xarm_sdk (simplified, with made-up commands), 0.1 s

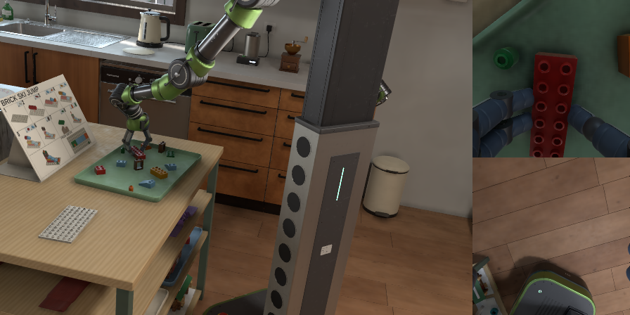R 307 -570 98, 4 -6 -100, -83 -56 0, 126, tips 0 -75 146, 12 74 147, -12 74 147. L 578 343 27, 0 0 -100, 3 -100 0, 25, tips 0 21 144, 12 -21 146, -12 -21 146. Base. Camera -1173 1130 814, 75 -54 -38, -54 -83 12
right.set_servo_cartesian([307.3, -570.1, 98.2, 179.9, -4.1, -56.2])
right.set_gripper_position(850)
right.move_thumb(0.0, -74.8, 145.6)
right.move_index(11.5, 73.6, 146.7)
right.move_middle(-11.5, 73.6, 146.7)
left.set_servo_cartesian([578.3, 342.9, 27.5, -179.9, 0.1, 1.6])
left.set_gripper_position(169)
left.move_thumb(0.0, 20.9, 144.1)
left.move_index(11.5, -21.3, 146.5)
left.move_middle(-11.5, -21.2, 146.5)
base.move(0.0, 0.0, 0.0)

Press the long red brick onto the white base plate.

right.set_servo_cartesian([307.4, -570.4, 98.0, 180.0, -4.1, -56.2])
left.set_servo_cartesian([578.5, 343.1, 33.7, -179.9, 0.1, 1.6])
left.set_gripper_position(68)
left.move_thumb(0.0, -6.6, 130.8)
left.move_index(11.5, 2.7, 136.5)
left.move_middle(-11.5, 3.8, 136.5)
